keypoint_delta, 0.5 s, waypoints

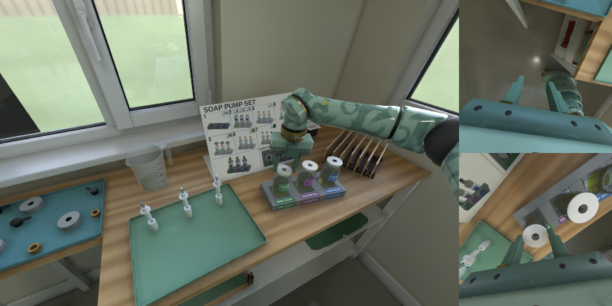R 178 407 458, 0 100 0, 99 0 -11, 49. L -495 325 34, -1 100 0, 91 1 40, 46. Base. Head -24 37. Camera 551, 0 60 80, 100 0 0

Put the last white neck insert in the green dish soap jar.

R500501500486499502513499499 L500500500 B500500500 E500500
